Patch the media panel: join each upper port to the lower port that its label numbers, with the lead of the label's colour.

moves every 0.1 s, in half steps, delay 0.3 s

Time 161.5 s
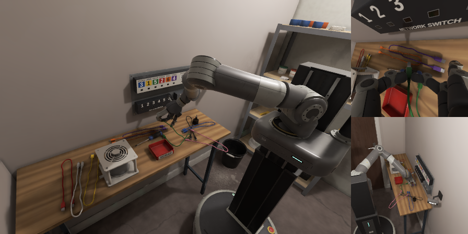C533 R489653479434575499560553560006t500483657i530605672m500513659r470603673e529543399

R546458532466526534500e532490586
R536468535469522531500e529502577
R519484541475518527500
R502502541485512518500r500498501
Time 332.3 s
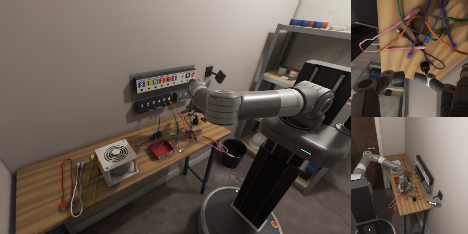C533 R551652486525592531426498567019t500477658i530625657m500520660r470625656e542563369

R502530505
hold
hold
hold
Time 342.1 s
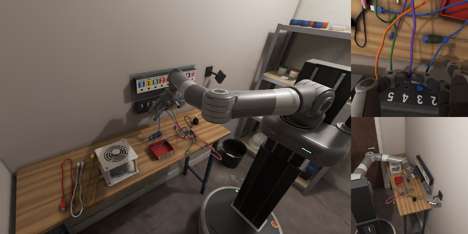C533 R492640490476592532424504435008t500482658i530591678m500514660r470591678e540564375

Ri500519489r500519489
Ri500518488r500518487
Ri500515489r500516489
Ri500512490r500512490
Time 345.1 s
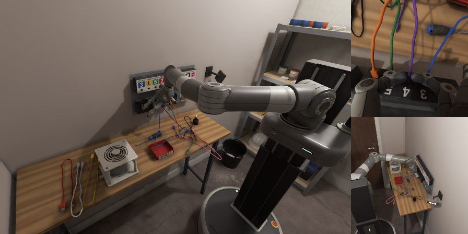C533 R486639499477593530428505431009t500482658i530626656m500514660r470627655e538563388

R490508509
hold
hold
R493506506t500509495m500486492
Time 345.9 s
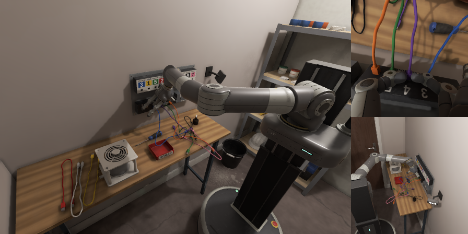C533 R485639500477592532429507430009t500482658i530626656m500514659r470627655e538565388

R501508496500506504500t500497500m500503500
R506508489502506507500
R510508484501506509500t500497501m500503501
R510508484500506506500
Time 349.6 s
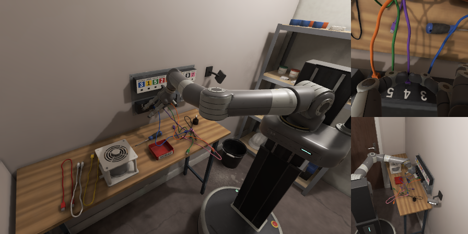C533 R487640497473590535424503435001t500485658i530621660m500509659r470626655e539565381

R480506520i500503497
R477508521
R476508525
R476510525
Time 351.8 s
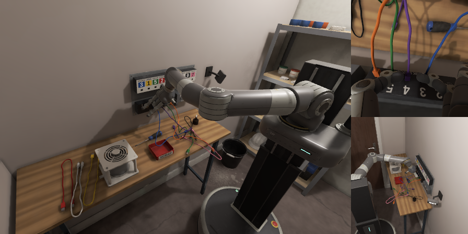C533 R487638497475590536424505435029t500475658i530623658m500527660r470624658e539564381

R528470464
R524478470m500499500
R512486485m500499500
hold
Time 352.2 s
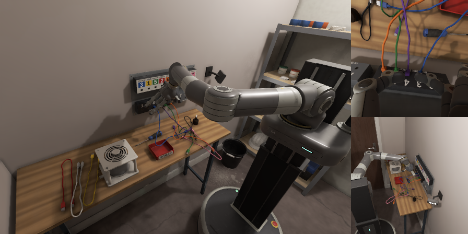C533 R492629490475590536425505435021t500477658i530623658m500521660r470624658e541559371

R500502500
hold
hold
hold
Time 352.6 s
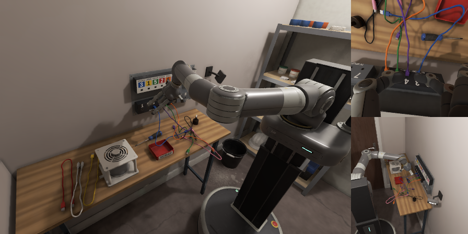C533 R495626486475590536424505435019t500478658i530623658m500520660r470624658e543557367

B503500499
B514500498
B529500496
B542500494
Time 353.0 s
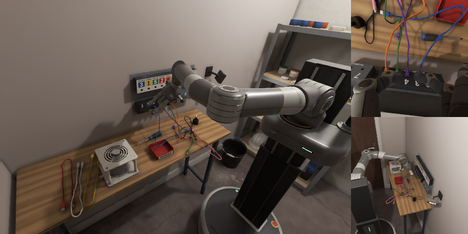C533 R495626486475590536424505435019t500478658i530623658m500520660r470624658e543557367

B551500492
B556499491
B556499491
B552500494
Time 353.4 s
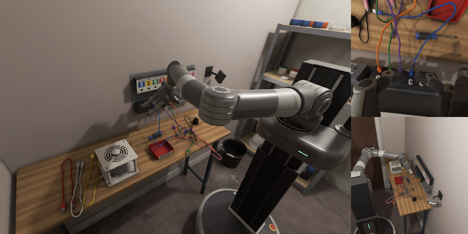C533 R487626480475590536424505436019t500478658i530623658m500520660r470624658e533557361

B544500495
B533500495
B519500497
R503498503
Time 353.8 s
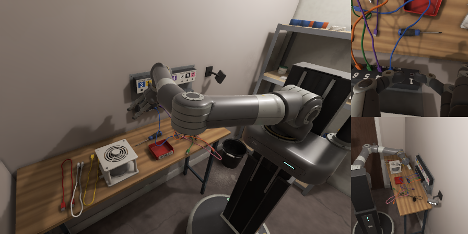C533 R469626469477590537422505437019t500478658i530623658m500520660r470624658e513557349

hold
hold
hold
hold
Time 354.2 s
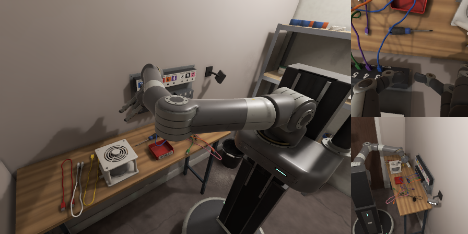C533 R462626465477590537421506438019t500478658i530623658m500520660r470624658e505557344

hold
hold
R524504487496510499500
R553510473493522495500
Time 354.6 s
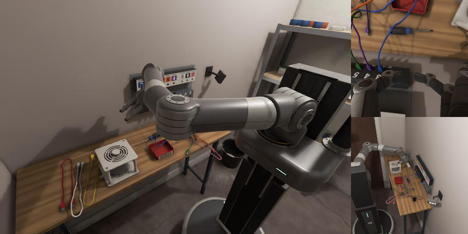C533 R463626465477590537422505438019t500478658i530623658m500520660r470624658e505557344

R579512459489532494500e512488466
R596516452485542494500e514488462
R605520453482548496500
R608520457481550495500
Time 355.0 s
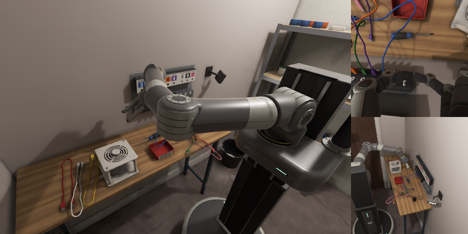C533 R469627462481591537417505445019t500478658i530623658m500520660r470624658e506556342

R607522465478554496500e502470501
R601522475477558498500
R589520490477560500500
R580518502478560502500
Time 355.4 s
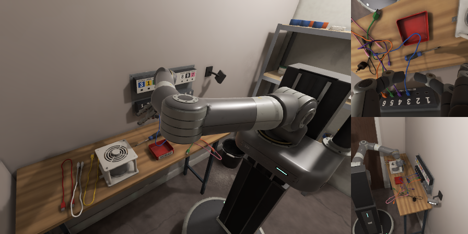C533 R491631452495596529403502476019t500478658i530623658m500520660r470624658e509551335

R573514510478560507500e485464575
R569510510479560509500e489464583
R565506509479560509500e492458585
R562502510483558513500e499456585
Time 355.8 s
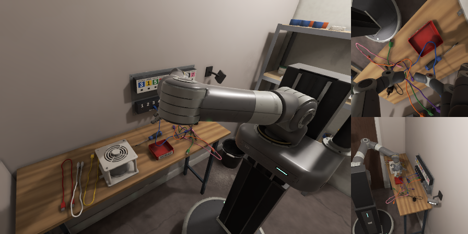C533 R512636449503599513402501520019t500478658i530623658m500520660r470624658e507543344

R562502512486558516500e504458587
R562500512486558516500e508460588
R559500513489558519500e513462586
R556502514491558520500
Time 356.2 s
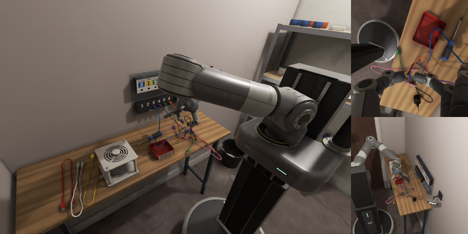C533 R526638450497600498422499562019t500478658i530623658m500520660r470624658e505534362

R555500514492558521500
R552502515495558519500e527468578
R547510522499558521500e525478575
R540516530501560522500e529484579
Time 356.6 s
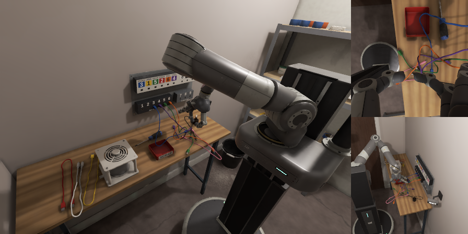C533 R539638453480598494457497590019t500478658i530623658m500520660r470624658e508525382

R532524540503560520500e530490575
R525532548508558520500e528500570
R519538554509558521500e523512566
R512544560510558519500e517522557
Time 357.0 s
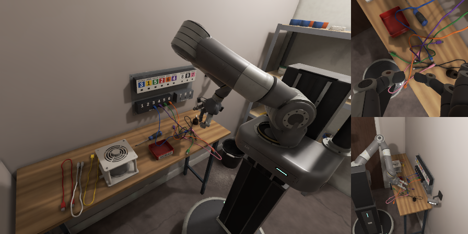C533 R549640458463593505503496600019t500478658i530623658m500520660r470624658e515519400

R506552564513558516500e509532546
R502556565514554514500e501542537
R490562552512538509500e493554525
R478570537509522505500e486562516
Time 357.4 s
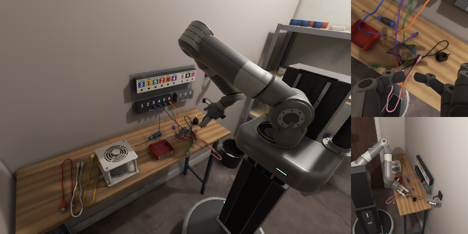C533 R553648471457586528547494588019t500478658i530623658m500520660r470624658e520521415

R474564524506510502500e483558506
R476550513e487546501
R485528505e492524499
Re493510495
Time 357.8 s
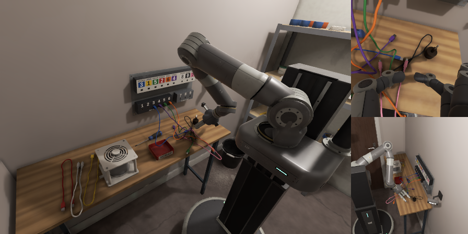C533 R552662483462579548572493569019t500478658i530623658m500520660r470624658e520532422

R498500499
hold
hold
hold
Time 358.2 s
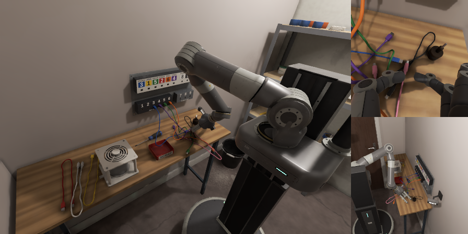C533 R549669485463579549573492568019t500478658i530623658m500520660r470624658e518539422

hold
R488514504
R477528511498500499500
R479534511
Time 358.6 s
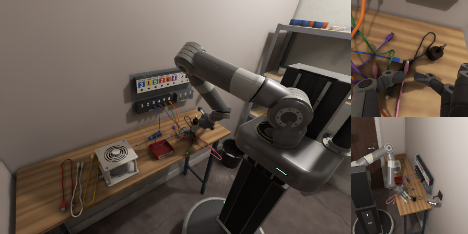C533 R549669485463579549573492568019t500478658i530623658m500520660r470624658e518539422

R486532508
R494528504
R497524501e496526500
R499514502
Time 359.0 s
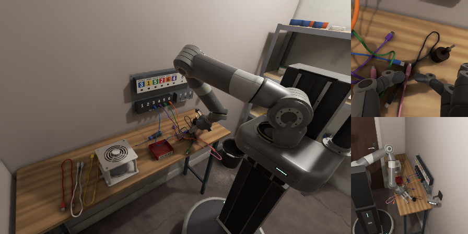C533 R545674487463579548573493568019t500478658i530623658m500520660r470624658e517542422

hold
hold
Rt500501500i500502498m500498500
Rt500505500m500495500
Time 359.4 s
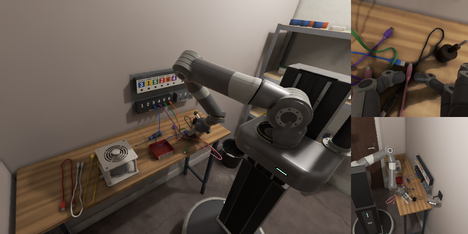C533 R544679487463579548573493568019t500478658i530623658m500520660r470624658e516547423

Rm500495500
Ri500502498m500495500
Rt500504500m500495500
Rm500495500
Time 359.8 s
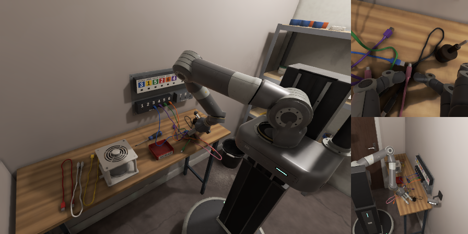C533 R544679487463579548573493568016t500479658i530623659m500519660r470624658e516547423

Rt500500499m500497499
Rt500509495i500500499m500484491r500498501
Rt500516489i500497503m500474481r500495504
Rt500520487i500493505m500469477r500492507
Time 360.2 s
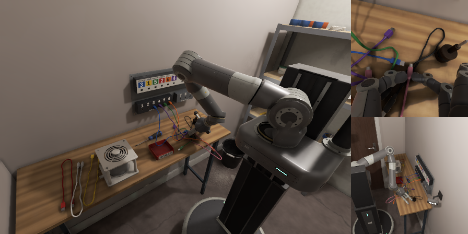C533 R544679488463579548573493568008t500483658i530622660m500514661r470624658e516547422

Rt500521486i500493505r500492507
Ri500492506r500491506
Rt500522486i500492505m500469477r500491507
Ri500492505m500468476
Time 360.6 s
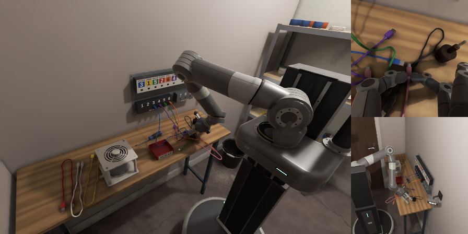C533 R544679488463579548573492568005t500483658i530617663m500512660r470619662e516547422

Rt500522485r500493505
Ri500493504m500467475
hold
Ri500494503
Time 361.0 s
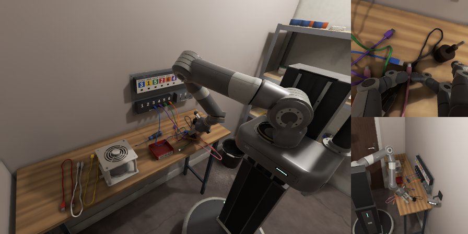C533 R545678488464579549573491568005t500484659i530607670m500512661r470614666e516547421

Ri500506496r500503498
Ri500518488r500510491
Rr500513489
Ri500518487r500513488
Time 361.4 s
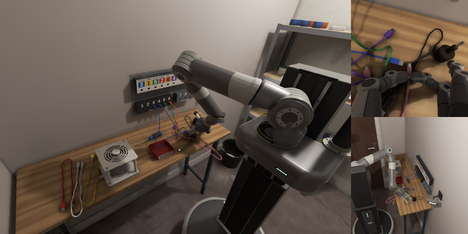C533 R545678488465579549573490568004t500484659i530601674m500512661r470613667e515547421

Ri500512490r500512488
Rr500502498
Rr500497503
Ri500503497r500496504
